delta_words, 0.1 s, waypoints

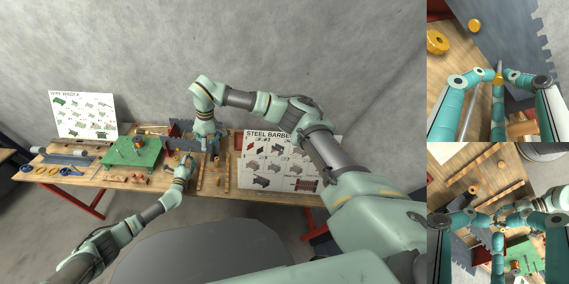R -27 450 417, 0 100 1, -92 0 -40, 24, tips 0 -20 133, 18 10 133, -18 10 133. L -136 644 501, 15 8 99, 1 -100 7, 11, tips 0 15 146, 12 -6 145, -11 -5 146. Base. Camera 1522, 0 72 69, 100 0 0

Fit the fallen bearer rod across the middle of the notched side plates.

R down 1 tipaway 0 open 1t500499500i500500501m500500500 L right 4 away 32 tipnear 1 open 7t500475484i474519479m528517477 B499499500
